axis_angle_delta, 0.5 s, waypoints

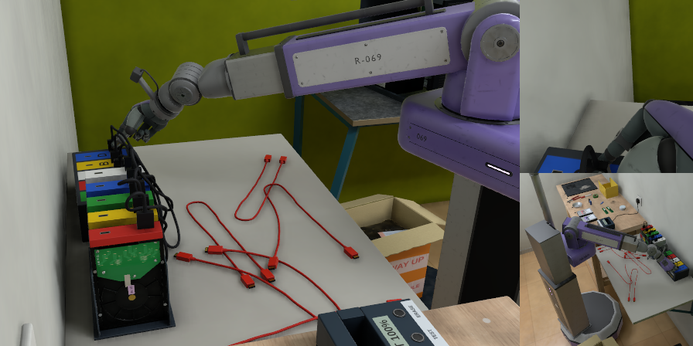R 480 -575 106, 68 -16 -72, -36 -92 -14, 0, tips 15 41 121, 16 58 121, 7 32 70, -8 28 65, -17 31 56. Base. Camera 912 567 604, -52 -74 -43, -82 57 2

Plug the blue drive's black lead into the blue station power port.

position: 0.0 0.1 -0.1; rotation: 0.95 0.05 -0.32 0.1; thumb: 0.5 2.6 -1.4; index: 0.5 -2.7 -1.2; middle: 0.0 0.0 0.1; ring: 0.0 0.0 -0.2; little: 0.0 0.0 0.1
base: 0.0 0.0 0.0
